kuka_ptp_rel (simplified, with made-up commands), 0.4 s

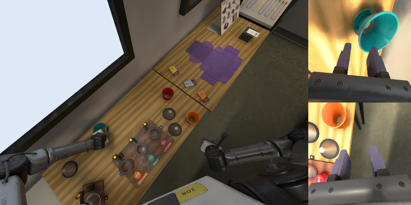R joints -5 64 -77 135 -19 -93 -50, 142 -330 229, 39 -39 -83, -70 -71 0, 40. L joints 61 39 -128 92 18 -47 -151, 420 277 109, 39 9 -92, 89 22 40, 34. Torso joints 639. Base. Head -20 69. Camera 213 -19 962, 34 -12 -93, -34 -94 0

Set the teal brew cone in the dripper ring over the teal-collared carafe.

R: PTP_REL {A1 -0.01, A2 0.06, A3 0.00, A4 0.01, A5 0.00, A6 0.03, A7 0.02}
L: PTP_REL {A1 -2.06, A2 -0.39, A3 -0.09, A4 -5.14, A5 -1.28, A6 3.85, A7 0.29}
L: GRIP(24.4)
